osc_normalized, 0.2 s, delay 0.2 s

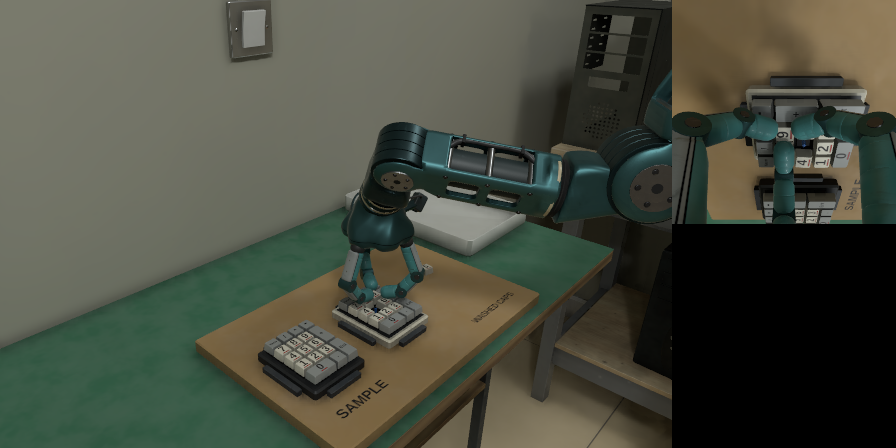R 516 -3 907, 0 1 -100, -55 84 0, 15, tips 0 -15 137, 14 8 137, -14 8 137. Base. Camera 361 683 1350, 27 -86 -43, -95 -30 0

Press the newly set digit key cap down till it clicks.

[0.003, 0.004, 0.006, 0.000, 0.000, 0.000, 0.73, 0.000, 0.000, 0.000, 0.000, 0.000, 0.000, 0.000, 0.000, 0.000, 0.000, 0.000, 0.000]
